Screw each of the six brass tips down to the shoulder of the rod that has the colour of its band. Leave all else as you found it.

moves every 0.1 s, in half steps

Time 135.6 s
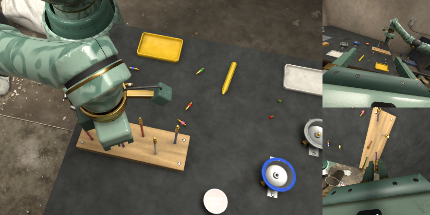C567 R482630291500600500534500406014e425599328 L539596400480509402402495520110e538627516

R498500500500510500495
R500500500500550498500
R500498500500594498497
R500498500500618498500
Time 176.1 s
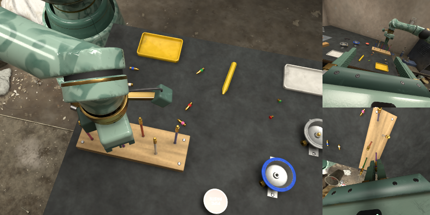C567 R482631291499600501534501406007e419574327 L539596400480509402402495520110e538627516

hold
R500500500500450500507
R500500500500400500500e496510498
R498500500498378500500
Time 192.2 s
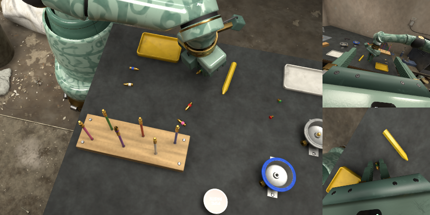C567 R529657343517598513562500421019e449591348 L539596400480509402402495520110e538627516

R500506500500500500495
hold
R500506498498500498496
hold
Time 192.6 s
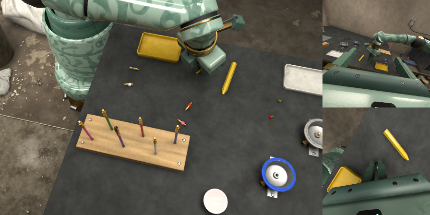C567 R528657343517598513562500421010e449591347 L539596400480509402402495520110e538627516

R500506498500500500497
R500506498500500500500
hold
hold
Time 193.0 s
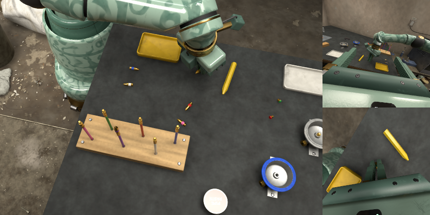C567 R528657343517598513562500421008e449590347 L539596400480509402402495520110e538627516

R502506498500500500497
R500506498500500500505
hold
hold
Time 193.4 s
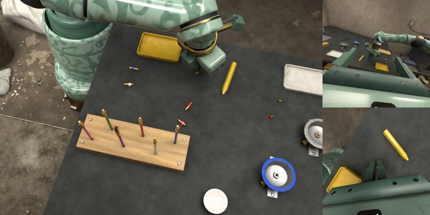C567 R529657343517598513562500421007e449591347 L539596400480509402402495520110e538627516

hold
hold
R496482498
R490454493496496498500
R475424481485484489500
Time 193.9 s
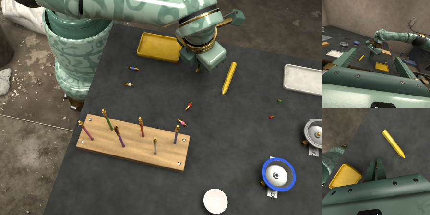C567 R527652341518598511563497423007e447588345 L539596400480509402402495520110e538627516

R458412470471470480500e421410442
R442416457459458476500
R433428448451452475500
R427438444445450479500
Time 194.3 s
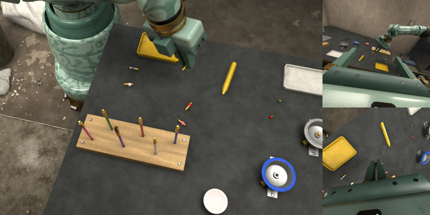C567 R515635332535593489579464451007e428570333 L539596400480509402402495520110e538627516

R421442440437448480500
R417450437431450486500
R415456435424452490500
R415464435420456496500
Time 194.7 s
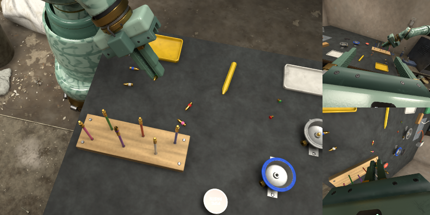C567 R498625318553575461583445506007e404563326 L539596400480509402402495520110e538627516

R414466433412458501500
R415472435407464507500
R417480437403470509500e405558485 Le500500502
R429492448411478511500e421570486
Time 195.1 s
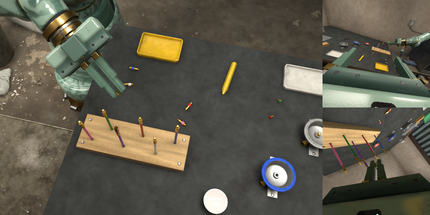C567 R481620305564544437577470557007e382569322 L539596400480509402402495520110e538627516

R446502459425488512500e447570489
R467508474441494509500e476556493
R483514485458498508500e496540494
R492510492478500505500
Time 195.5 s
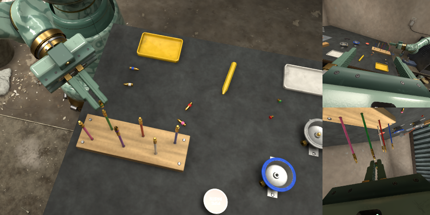C567 R475622301565522428574499567007e375580321 L539596400480509402402495520110e538626516

R498504496492500502500
hold
hold
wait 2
R500502500
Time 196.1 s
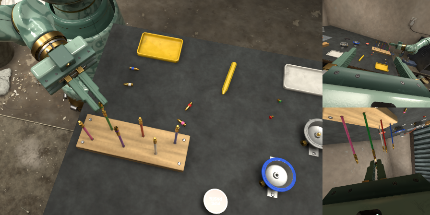C567 R475622300565521427574500567007e375581321 L539596400480509402402495520110e538626516

R500506500
R500508500
R500508500
R498508502
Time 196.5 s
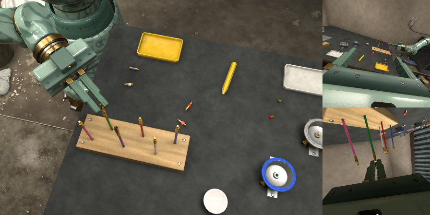C567 R475624300565521427574500567007e376582320 L539596400480509402402495520110e538626516

R498508502
hold
R500504500
R500504502
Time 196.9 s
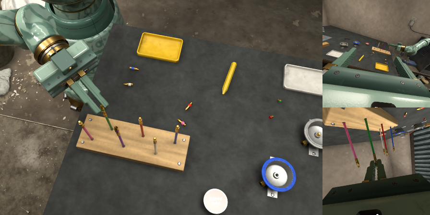C567 R475625300565521427574500567008e376583320 L539596400480509402402495520110e538626516

R500504500
hold
hold
R500504500519502515511
R500504498536502532500e505432510
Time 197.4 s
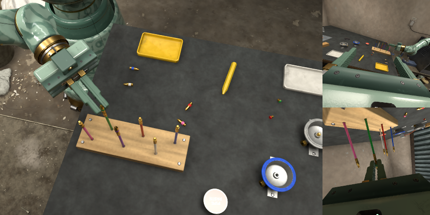C567 R475625300565522427575500567008e376582321 L539596400480509402402495520110e538626516

R500504498548500545500
R498498500553500547500
R498496502555500549500
R500494500553490551500e533452514
